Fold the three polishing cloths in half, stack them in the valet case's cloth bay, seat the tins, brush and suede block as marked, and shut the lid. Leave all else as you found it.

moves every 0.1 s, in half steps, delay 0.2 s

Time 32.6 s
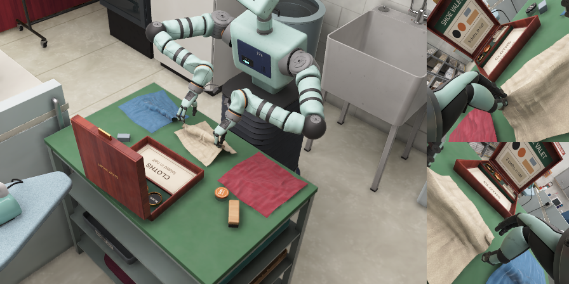C542 R486807629500600500429500429052t512507605i518571606m503572605e450745696 L519807590500600500571500570000t514469604i520459605m504455605e603767573

hold
R502496502t500496500i500504500m500504500 Lt500485494i496510495m500504498
R502494502t500490500i500510500m500509500 L502498502t499501500i498495501m499490502
R502494502t500486499i500514499m500514500 L502500502t499527502i501469503m499470503
R502494502t500486498i500511499m500514500 L500500502t500541499i501458500m500460500
Ri500508499 L500500502t500537498i500463497
R500494502 Li499479495m500482497
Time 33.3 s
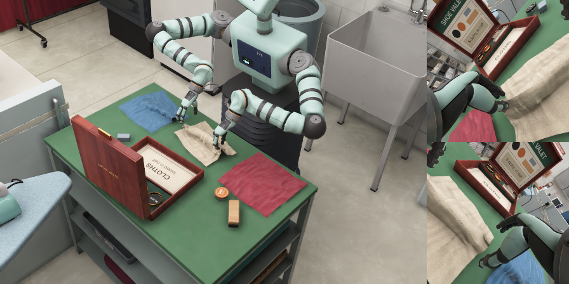C542 R487806629500600500429500429074t512496604i518583605m503583606e450744696 L519807590500600500571500570031t512482607i519440609m503436608e603767573

R500492502 L504494502
R502490502 L510490503
R502486504 L516482504
R500482504 L520476504
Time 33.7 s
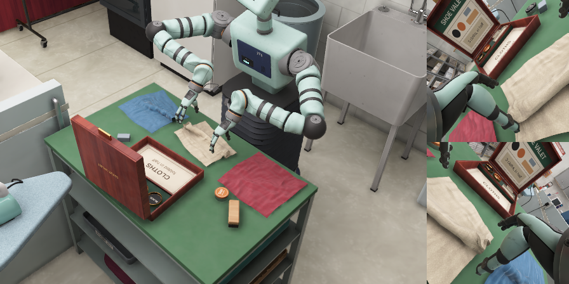C542 R486805629500600500429501429081t512490603i518589604m503589605e450744696 L520807590500600500571500570081t512510603i518415605m503411605e603767573

R500480502 L522474504
R500482502 L522474504
R500482504 L520476504
R500484504 L518478504
